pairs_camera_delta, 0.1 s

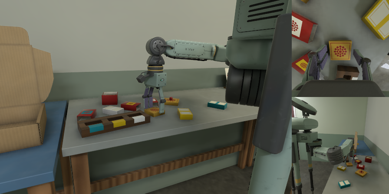R 37 42 708, -1 97 25, 60 20 -77, 76. Base. Camera 245, 1 -97 -25

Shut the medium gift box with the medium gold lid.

position x=+0 y=+0 z=+0 grip=-16 | base forward=+0 left=+0 turn_left=+0.0
